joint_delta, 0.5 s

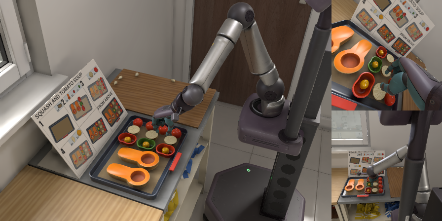R joints -11 28 48 110 -72 53 103, 425 310 85, 0 0 -100, 100 -4 0, 17, tips 15 25 124, 15 69 126, 7 44 74, -10 41 65, -21 39 59. Torso joints 556. Base. Camera 33 1331 1080, 27 -73 -63, -93 -36 1

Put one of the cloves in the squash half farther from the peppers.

R715471481515510342307499t500500500i500500500m500500500r500500501l499500500 B500500500
